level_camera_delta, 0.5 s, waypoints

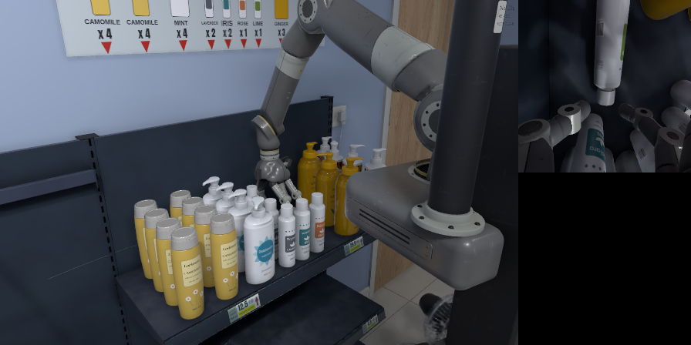R 32 516 1095, 4 100 -4, 71 -6 -71, 39, tips 0 -32 176, 30 122 159, 0 30 178, -30 125 157. Base. Camera 601, -1 33 94, 100 3 0

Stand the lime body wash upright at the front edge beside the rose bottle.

R502519498500501500502t500500500i500504496m500500500r500499501
